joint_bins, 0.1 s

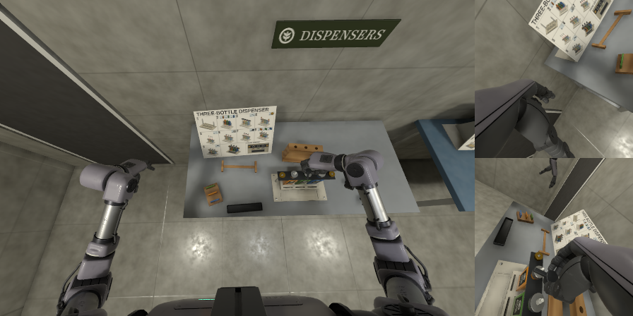R joints -2 40 116 69 -81 -45, 409 -327 237, 0 -1 -100, 43 90 -1, 19, tips 15 30 124, 22 64 125, 5 64 125, -12 43 56, -28 40 51. L joints -6 35 122 29 -89 -3, 394 404 240, -22 23 -95, -92 26 28, 96, tips 15 12 123, 26 -105 124, 5 -106 125, -16 -106 122, -40 -102 103. Torso joints 729. Base. Camera 216 -2 916, 36 -1 -93, -3 -100 0

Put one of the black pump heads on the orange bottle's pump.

132 120 123 124 119 116 11 128 128 128 128 128 128 128 128 128 128 128 128 128 128 128 128 127 128 128 128 128 255 128 128 128 128 128 128 128 128 128 128 128 128 128 128 128 128 128 128 128
